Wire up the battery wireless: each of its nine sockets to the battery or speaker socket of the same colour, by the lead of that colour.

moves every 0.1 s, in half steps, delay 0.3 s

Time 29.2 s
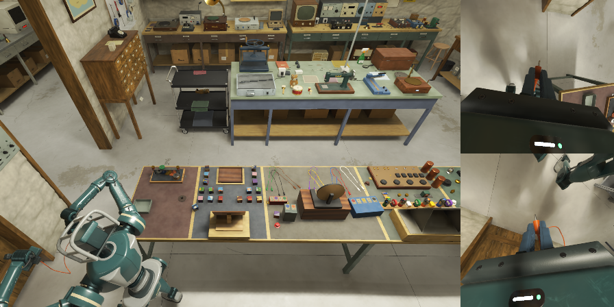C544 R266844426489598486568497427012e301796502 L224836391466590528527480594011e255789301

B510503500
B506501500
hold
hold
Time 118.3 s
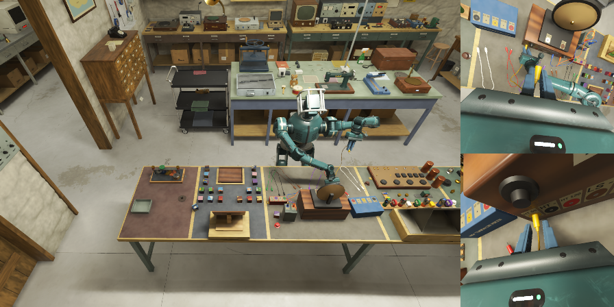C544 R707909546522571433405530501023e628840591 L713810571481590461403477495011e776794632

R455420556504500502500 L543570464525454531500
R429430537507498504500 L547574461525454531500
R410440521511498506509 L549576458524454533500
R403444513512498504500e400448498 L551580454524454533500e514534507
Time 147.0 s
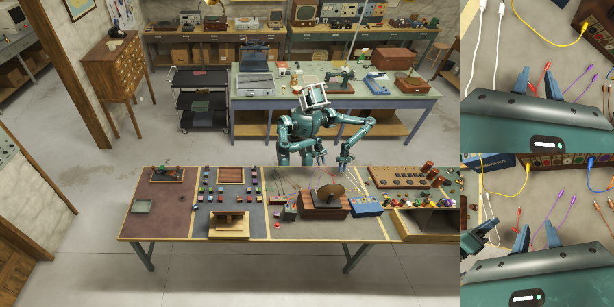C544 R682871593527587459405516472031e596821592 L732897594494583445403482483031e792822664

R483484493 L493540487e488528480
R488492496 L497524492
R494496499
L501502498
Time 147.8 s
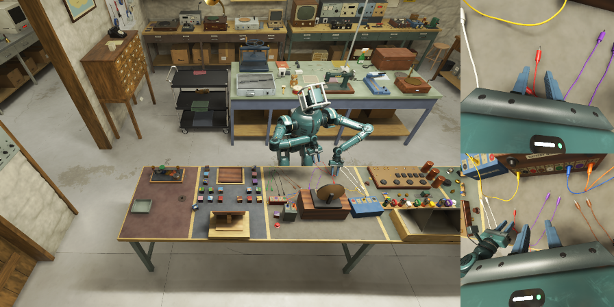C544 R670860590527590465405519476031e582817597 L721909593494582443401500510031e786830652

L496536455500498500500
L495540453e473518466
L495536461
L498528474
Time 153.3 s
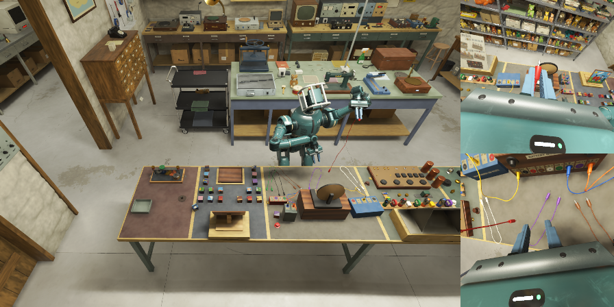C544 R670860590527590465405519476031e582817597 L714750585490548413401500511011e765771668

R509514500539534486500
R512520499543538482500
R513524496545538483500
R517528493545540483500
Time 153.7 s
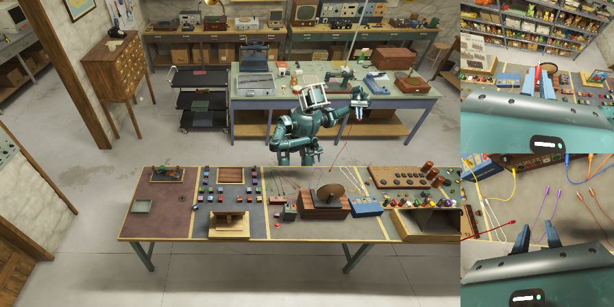C544 R671862590527593474404526491031e582819596 L714750585490548413401500511011e765771668

R521530490545540483500
R523532490548540482500e497534501
R523532490548540482500
R522530489545540483500
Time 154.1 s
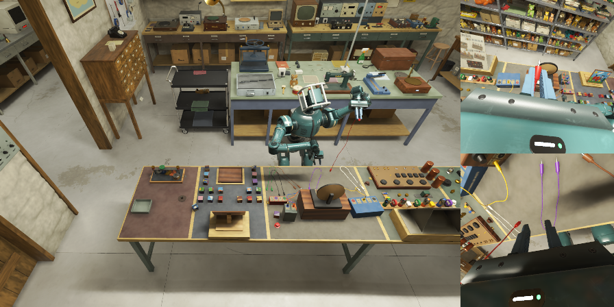C544 R674867589535593496411535529031e580826596 L714750585490548413401500511011e765771668

R519526490545540483500
R518522491545540483500
R517518493545540483500
R523514499544538485500
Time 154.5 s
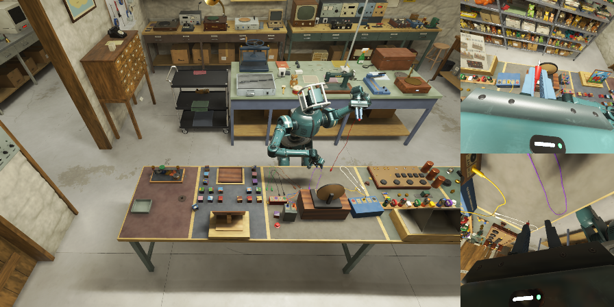C544 R679874587550585516430528566031e580835597 L714750585490548413401500511011e765771668

R530512502540534485500
R544516511523522490500
R552518518
R541514517500500500500
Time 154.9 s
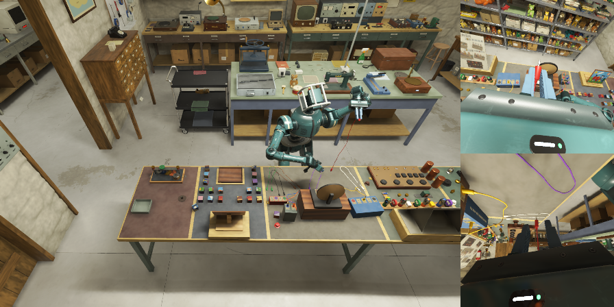C544 R683878585566570526457508590031e577843599 L714750585490548413401500511011e765771668

R522508509
R508502502
R502500501
R500500500
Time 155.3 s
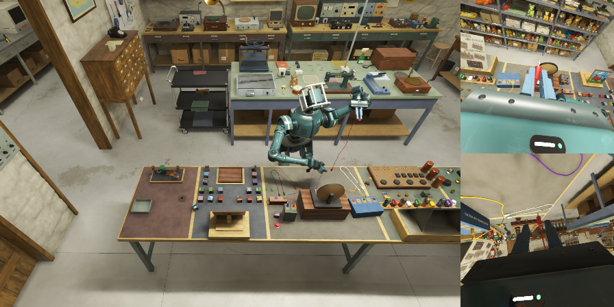C544 R693881588572565526466500594031e582847597 L714750585490548413401500511011e765771668

hold
hold
hold
hold
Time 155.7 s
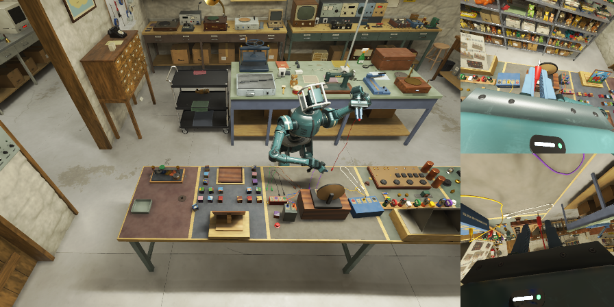C544 R694881588572565526466500594031e583847597 L714750585490548413401500511011e765771668

hold
hold
hold
hold
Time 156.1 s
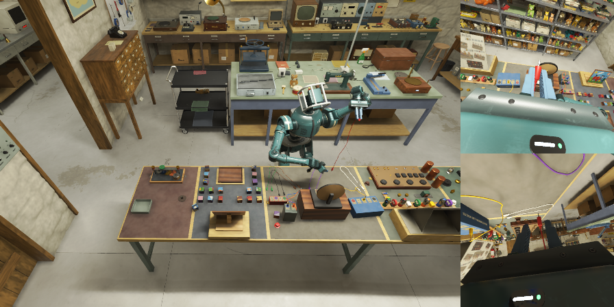C544 R694881588572565526466500594031e583847597 L714750585490548413401500511011e765771668

hold
hold
hold
hold
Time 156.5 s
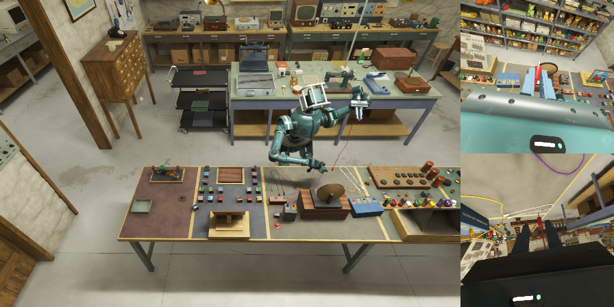C544 R694881588572565526466500594031e583847597 L714750585490548413401500511011e765771668

hold
hold
hold
hold
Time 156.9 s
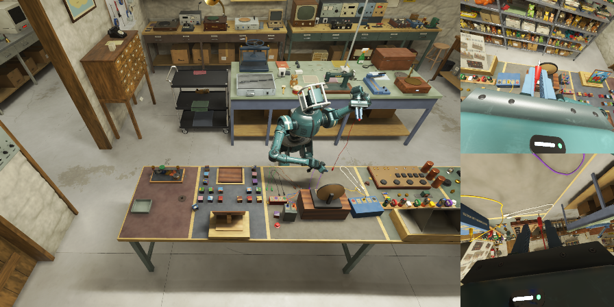C544 R694881588572565526466500594031e583847597 L714750585490548413401500511011e765771668

hold
R520506508501500503504
R541510517500500504509
R558514523501500507500
R566518525501500507500
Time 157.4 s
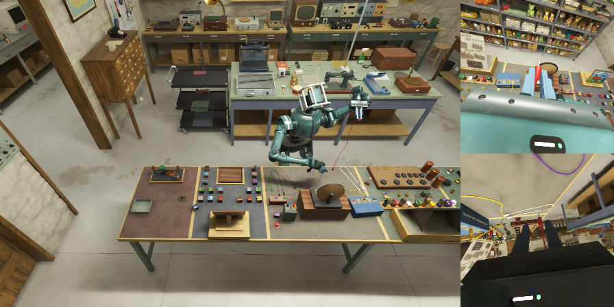C544 R694882588572565526466500594031e583847597 L714750585490548413401500511011e765771668

R558520523500500504500
R544518519501500503500
R534516513
R527512509
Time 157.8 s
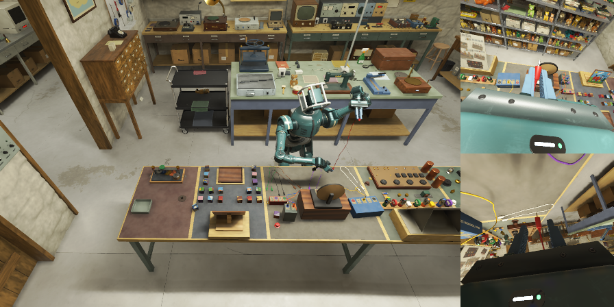C544 R707885594568568527466497594040e595847594 L714750585490548413401500511011e765771668

R513506505
R504502502
hold
R500500500500500500460
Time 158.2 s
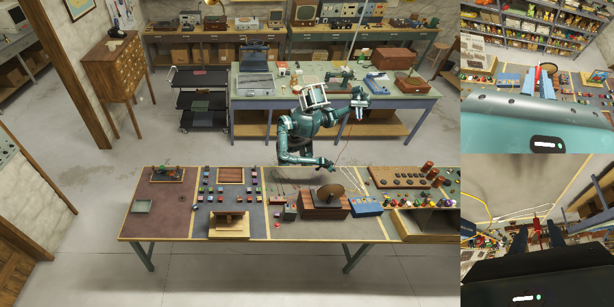C544 R714888596568568527466496594040e603848593 L714750585490548413401500511011e765771668

hold
hold
hold
hold
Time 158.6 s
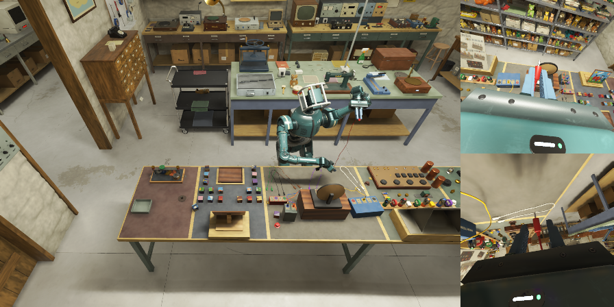C544 R714888596568568527466497594033e603848593 L714750585490548413401500511011e765771668

hold
hold
hold
hold
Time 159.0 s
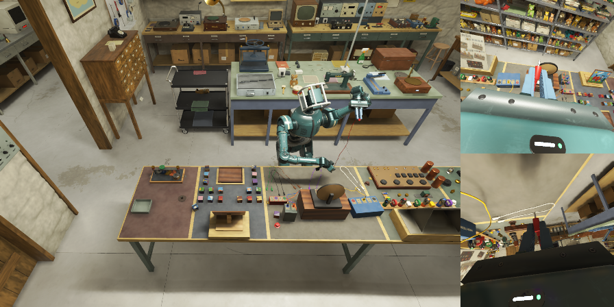C544 R714888596568568527466497594012e603848593 L714750585490548413401500511011e765771668

hold
R494506495490494506500 L500510496504498502500
R489510487480488512500 L500522491507498504500
R484516478471478521500 L499538484512496506500
R477522470461472527500 L499552479516494508500
R472526463455468531500 L500566473520494508500
R470526457454466532500 L499572472524492510500
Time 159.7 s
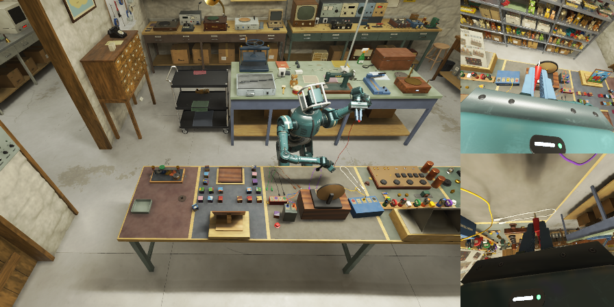C544 R713890594561575524460503591012e604846592 L714753583490551415401498510011e765772668

R469526455454466532500 L498576470524492510500
R469526452454468532500 L499578468525492508500
R467524451454468532500 L498578470525490508500e491512473
R468524449452466531500 L498576470522490509500
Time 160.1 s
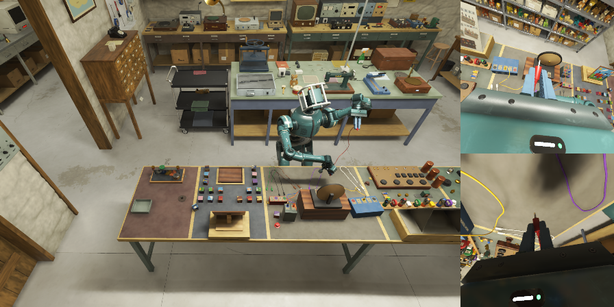C544 R707895586537592508436519574012e611837591 L714767578491564423401489503011e765774663

R469522450452466531500 L498576470523490508500
R471520451454468532500 L500576470523490508500
R473518452454468532500e533472506 L499572472521490507500
R474516455454466532500e529480506 L499568475521490507500
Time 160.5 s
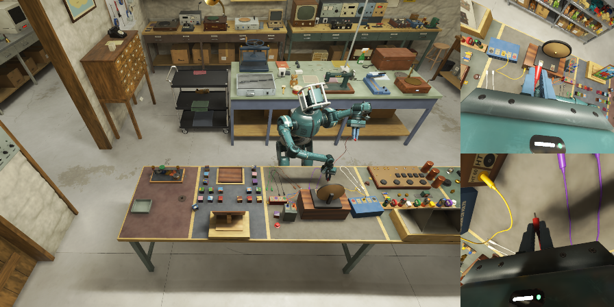C544 R699901575515597480415523547012e618831591 L713785571491576435402483494011e763777656

R478512459455466531500e530486507 L500558478520490506500
R481514459458470528500 L499546481516492504500
R487518451469480520500 L498534487511494501500
R494524447486490511500 L500522491508496502500
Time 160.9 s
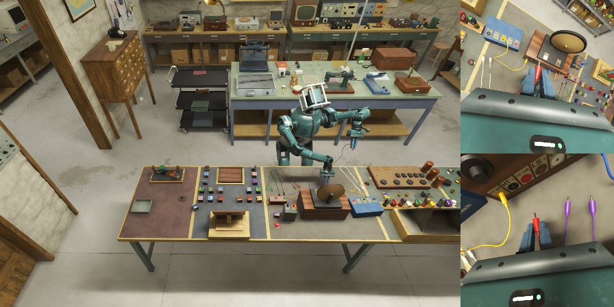C544 R694904566502588453403513521012e624826592 L713799565491585447403480484011e761782648

R498518461 L500514496
R499510479 L499508497503498499500
R500504491498500499500
R500502496 L500500500
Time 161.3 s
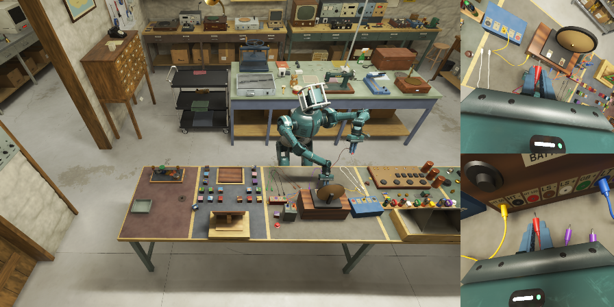C544 R691909554498576435400500503012e629827593 L713807562492589456405480477011e758785644

hold
hold
hold
hold
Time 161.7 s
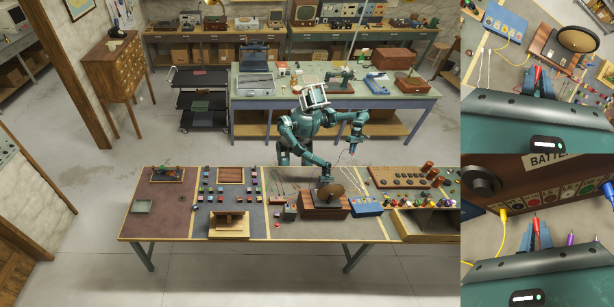C544 R691910552498575434400500503012e629828593 L713808561493590456405481476011e757785643

hold
hold
R497502492
R495502484502498501500
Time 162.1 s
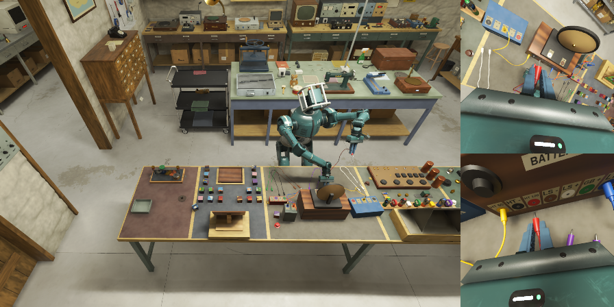C544 R691910552498575434400500503012e629828593 L713808561493590456405481476011e758785643

R497502480
R499502481
R499502484
R499500484
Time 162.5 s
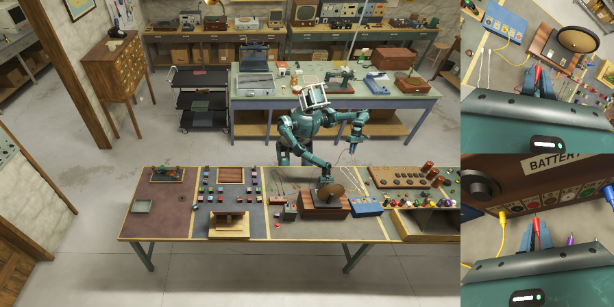C544 R691910550499576435400500502012e628829592 L713808561493590456405481476011e758785643

R500500487
R500500491
R498500495
hold
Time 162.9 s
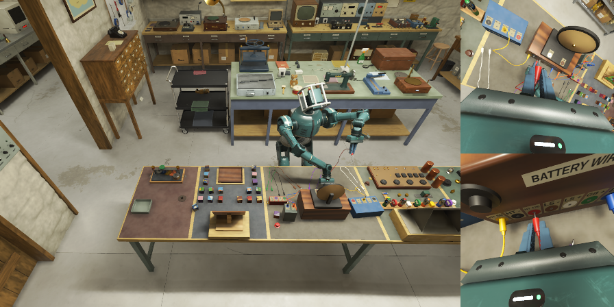C544 R690911546499576435400500502012e628829592 L713808561493590456405481476011e758785643

R499500497
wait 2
R498500490
R499500481
R499500477
R498500474
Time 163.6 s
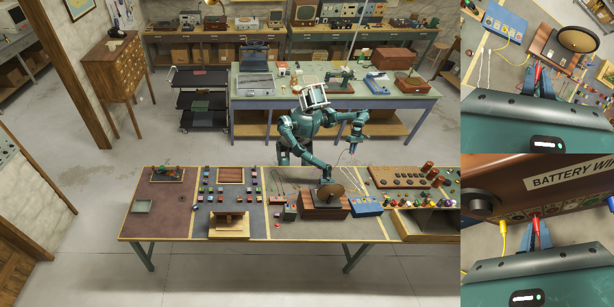C544 R691911546499576435400500502012e628830592 L713808562493590456405481476011e758785643

R499500468 L500502496502500501500
R498498465
R497498471
hold
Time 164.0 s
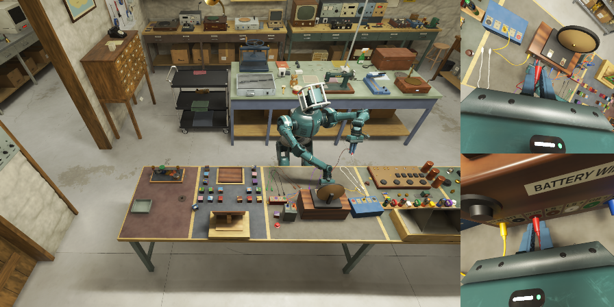C544 R691911544499577436400500502012e628830593 L713808562493589456405481476011e758785643

R499498481
R498498490
R499498497
R498498504e500494500 L500500500
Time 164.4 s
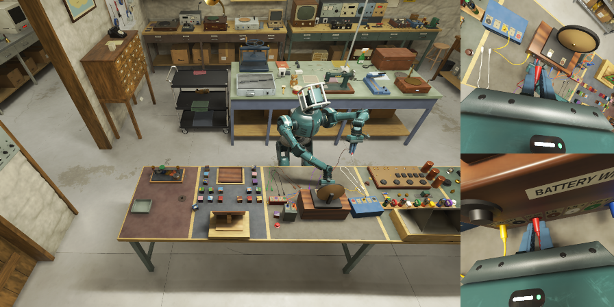C544 R691911543499577436400500502012e629831593 L713807562492590456405480476011e757785643

Re502490501
hold
hold
hold
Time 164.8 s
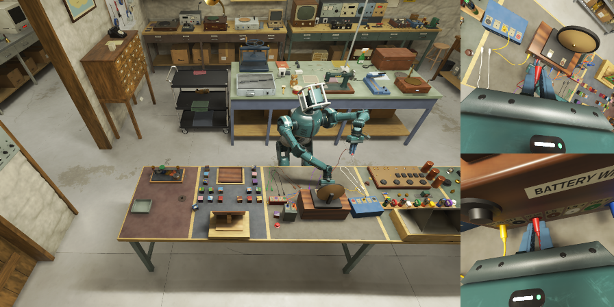C544 R691911543499576435400500501012e628830592 L713808561492590457405480476011e757785643

R500500500500500500500
hold
hold
hold
R499500502500500500511
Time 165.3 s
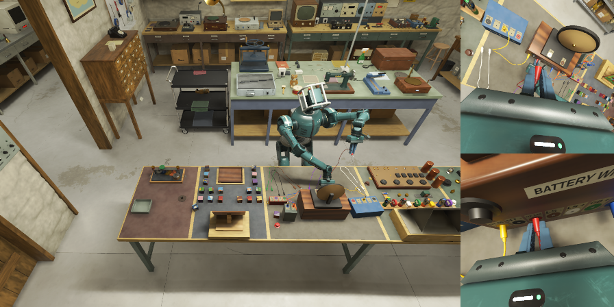C544 R691911543499576435400500501012e629830592 L713808561492590457405480476011e757785643

hold
hold
hold
R501496503 L501504498501498503500
R499488511 L503514495502490510500
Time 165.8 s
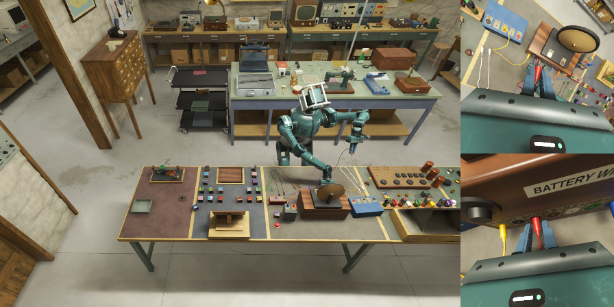C544 R690911543499576435400500501023e628830592 L713808561492590457405480476011e757785643

R500478518 L508528488503478520500
R500470522 L513546484505464530500
R500462530500502500500 L514558478505456539500
R501454537 L516564474507452542500
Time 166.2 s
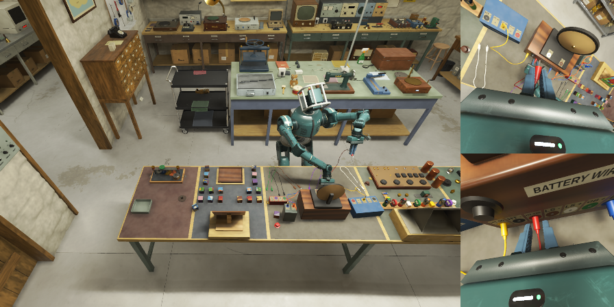C544 R690909545499576435400500501023e628829592 L714810561490590457407476471011e758786643

R500446538 L518566473507452542500
R499446540 L518566473507452542500
R497446541500500500509e493456505 L518566473507450542500
R490444537503498499500 L519568472506450544500
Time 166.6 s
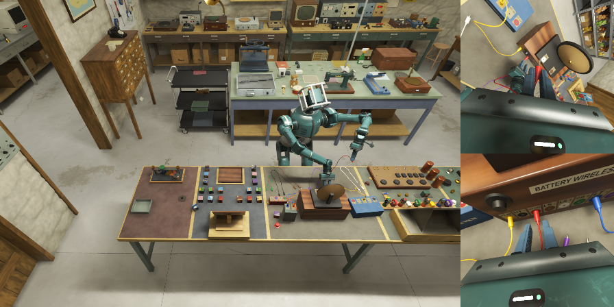C544 R690900552499576435400500502023e626823592 L717823555479587456433454441011e764793642

R478448529507494499500 L520568470505452543500
R463454519511492497500 L520568470507452542500
R452458509512490495500 L523568469507450542500
R447460506513488496500 L523568469507450542500
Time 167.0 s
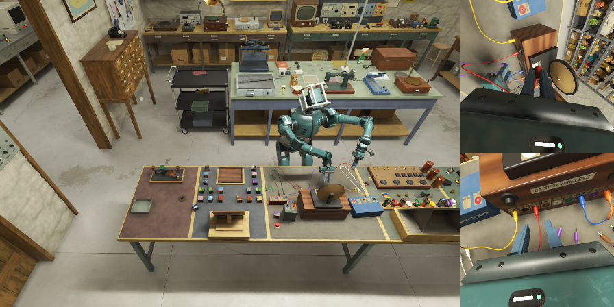C544 R689887560501576436400501500032e623813593 L721838549468581451477443421011e771802642

R447458506513488498500 L523570469507450542500e511530501
R449458507511488497500 L522568471507452542500e507528499
R449460507512488495500 L522564471507452542500e507536499
R447460506512490495500 L525564470507450542500e503536495
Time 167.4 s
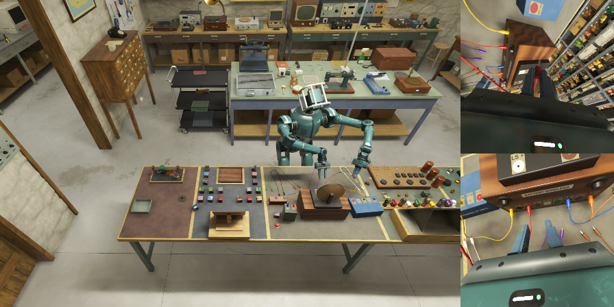C544 R678878563508582443400505492032e606806594 L726853542463573442526448418011e776812643

R449460507512490495500 L525566470507450542500e497528492
R453462507511490497500 L524564472507450542500
R461470505509490496500 L520556474507454539500
R473478504506492497500 L513546480504466531500e479492480
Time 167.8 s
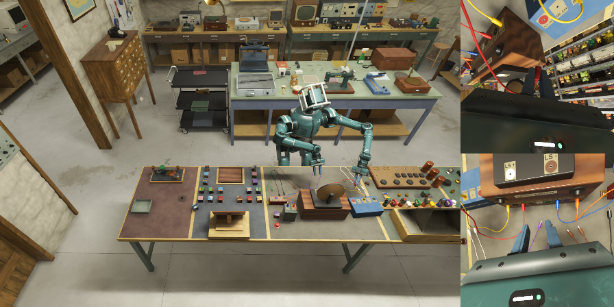C544 R667869565516586451402509484032e588803598 L731868535464565433568469434011e777819642

R480484503505496498500 L510538485504474522500e467464476
R483486502504498500500 L510536480502478517500e465478473
R487490500503498499500 L505548473503484511500e467516472
R491494500501498498500 L499548477502492505500e476534476
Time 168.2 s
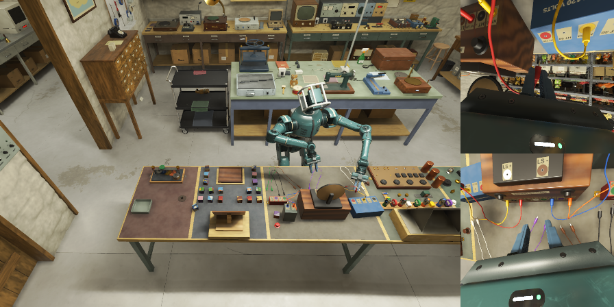C544 R659863566522588458403513478032e575802604 L735880530469559425590493457011e774822639

R496496500501498498500 L495528484e483522485
L497512492e491508495
Le496504495
R500500500 L500502500
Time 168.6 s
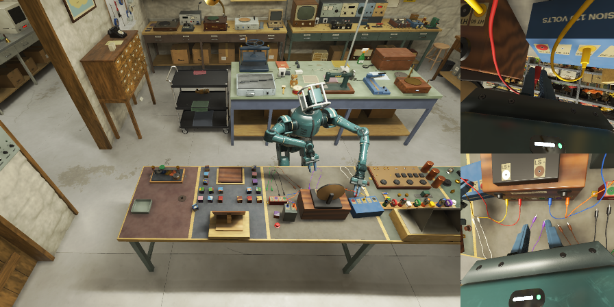C544 R657861566523588459404515477032e572803606 L735889525472558423594500466011e767823633

hold
hold
hold
hold
L499508497
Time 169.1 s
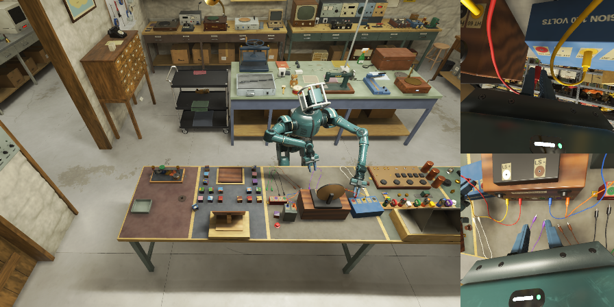C544 R657860566524588460404515477032e571803606 L735890525472558423594500466011e766824632

L500516496501500503500
L499520497
L501520498
L498518499
L498514499
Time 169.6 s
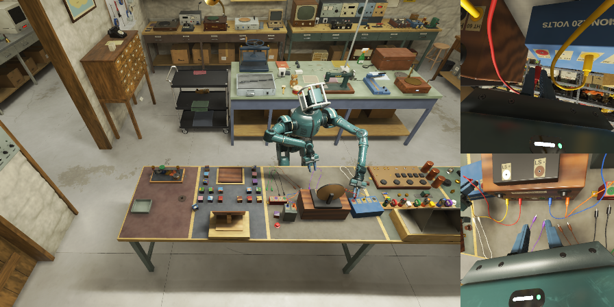C544 R657860566524588460404515477032e571803606 L735892524471558424594501466011e766827632

L500512500
L500510500
L500506500502500501500
hold
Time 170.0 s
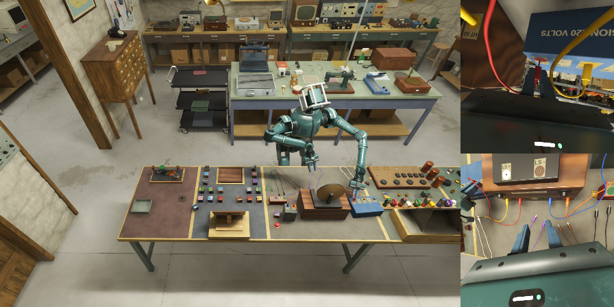C544 R657860566524588460404515477032e571803606 L735896524471558424594501466011e765830632

hold
L500512500
L500520500
L499524502
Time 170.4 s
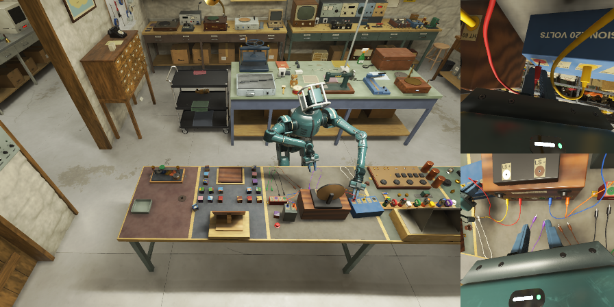C544 R657860566524588460404515477032e571803606 L735896524471558424594502466011e765831632

R499502497502500501500 L500530500
L499532502
L499538502
R502502496 L499538502
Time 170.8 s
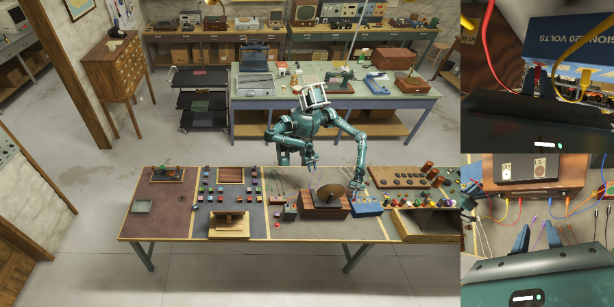C544 R656860567524588460404515477032e571803606 L735898524471557423594502466011e765833632

L499536502
L499520502
L499510502
L499502502
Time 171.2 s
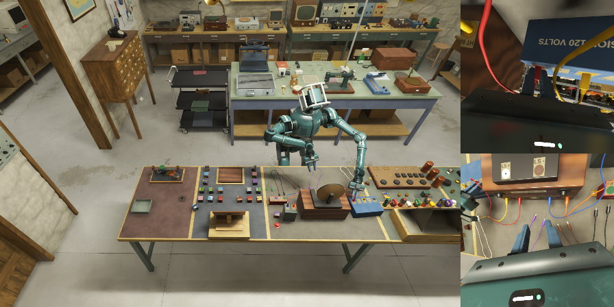C544 R656860567523589460404515477032e571803606 L735899524471556422594501466011e765836632

L499496502
hold
hold
L499496502500500500511
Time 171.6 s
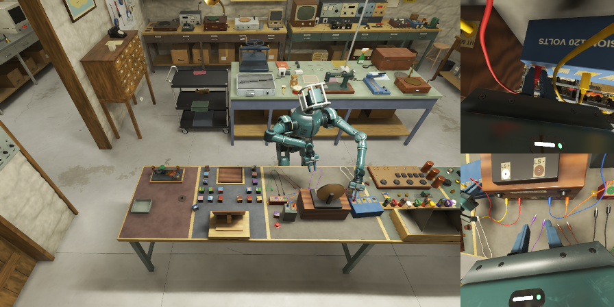C544 R656860566523589460404515477032e571803606 L735899524471557423594502466011e765834632

hold
hold
hold
R498504499 L501496503
